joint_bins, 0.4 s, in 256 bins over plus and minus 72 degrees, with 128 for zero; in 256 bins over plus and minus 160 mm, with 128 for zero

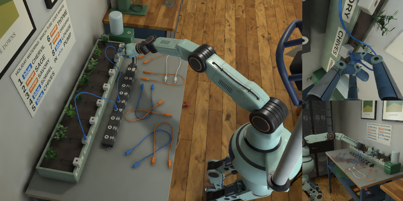R joints 36 65 45 75 28 -83, 745 -434 953, 84 -10 -53, 52 -10 85, 19, tips 0 27 102, 11 7 144, -10 7 144. Torso joints 275. Base. Camera 342 780 2072, 11 -63 -77, -99 -17 1

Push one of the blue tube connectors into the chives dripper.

128 128 128 127 128 129 50 128 127 130 146 135 134 111 135 133 128 128 128 128
